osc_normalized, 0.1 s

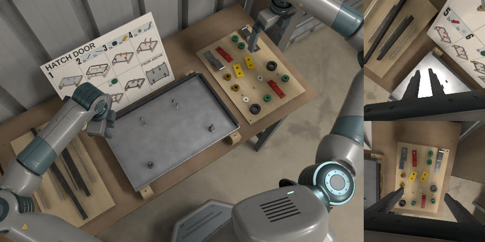R 573 -481 193, 0 0 -100, -1 -100 0, 128. L 593 162 130, 1 0 -100, 77 -64 1, 26. Base. Camera 138 155 1169, 31 -20 -93, -53 -85 0

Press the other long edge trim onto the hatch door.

[0.000, 0.000, 0.000, 0.000, 0.000, 0.000, -1.00, -0.055, 0.159, -0.020, -0.001, 0.000, -0.144, 0.59, 0.000, 0.000, 0.000]
